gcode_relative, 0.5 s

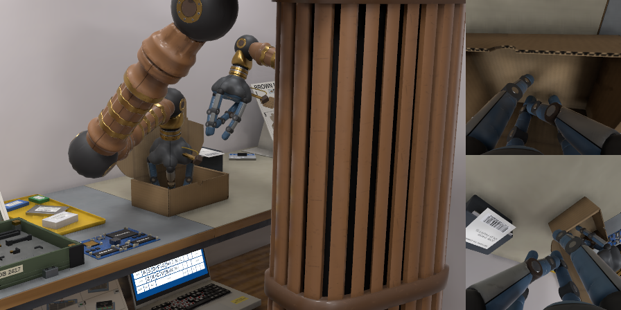R 798 -217 974, -9 42 -90, -36 83 42, 0, tips 0 26 162, 32 5 189, -1 36 190, -32 3 189. L 672 19 831, 19 -10 -98, -86 47 -21, 0, tips 0 -26 161, 33 -5 190, -1 -35 190, -31 -3 189. Base. Camera -1118 915 1412, 83 -51 -23, -52 -85 1

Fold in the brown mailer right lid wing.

T1 G91 G1 X46.3 Y60.3 Z3.7 A6.5 B2.9 C3.2 S0.0
T2 G91 G1 X0.3 Y0.2 Z-0.8
T2 M100 (index) -1.4 0.0 -0.2
T2 M100 (ring) -0.2 -1.0 -0.2
M100 (base) -0.1 0.1 -0.1
